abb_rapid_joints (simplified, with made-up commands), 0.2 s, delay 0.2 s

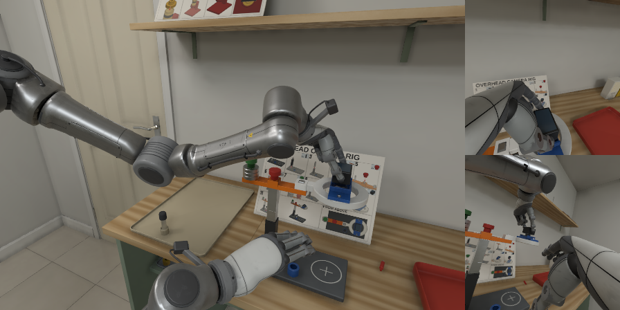R joints 32 17 -49 85 -28 -21 86, 709 78 224, 46 59 -66, 75 14 64, 104, tips 9 -10 133, 25 112 135, 6 113 135, -11 113 131. L joints 54 13 -13 68 -12 -84 99, 874 247 345, 54 -20 -82, -37 -93 -1, 34, tips 13 -14 134, 17 -80 135, 7 -48 68, -11 -47 60. Torso joints 859. Base. Camera 640 -343 624, -5 92 -38, 100 5 -1
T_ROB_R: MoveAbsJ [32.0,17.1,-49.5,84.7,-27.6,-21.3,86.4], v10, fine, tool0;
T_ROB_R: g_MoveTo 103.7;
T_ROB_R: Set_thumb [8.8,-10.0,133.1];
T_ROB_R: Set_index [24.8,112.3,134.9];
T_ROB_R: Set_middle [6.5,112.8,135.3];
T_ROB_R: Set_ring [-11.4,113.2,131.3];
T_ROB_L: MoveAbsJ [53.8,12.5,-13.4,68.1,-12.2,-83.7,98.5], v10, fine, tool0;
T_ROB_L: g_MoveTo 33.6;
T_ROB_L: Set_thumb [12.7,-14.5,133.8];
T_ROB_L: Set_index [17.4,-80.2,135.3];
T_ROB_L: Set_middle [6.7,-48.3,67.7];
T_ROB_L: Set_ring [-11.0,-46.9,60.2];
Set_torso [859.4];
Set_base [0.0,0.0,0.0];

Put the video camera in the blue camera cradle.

T_ROB_R: Set_thumb [8.8,-9.9,133.1];
T_ROB_R: Set_index [24.9,112.2,134.9];
T_ROB_R: Set_middle [6.5,112.7,135.4];
T_ROB_R: Set_ring [-11.4,113.0,131.4];
T_ROB_L: MoveAbsJ [53.2,12.3,-14.3,67.1,-13.8,-82.4,99.7], v30, fine, tool0;
T_ROB_L: g_MoveTo 18.7;
T_ROB_L: Set_thumb [15.7,-43.4,127.8];
T_ROB_L: Set_index [19.5,-51.1,127.2];
T_ROB_L: Set_ring [-11.0,-47.0,60.2];
Set_base [0.0,-0.1,0.0];
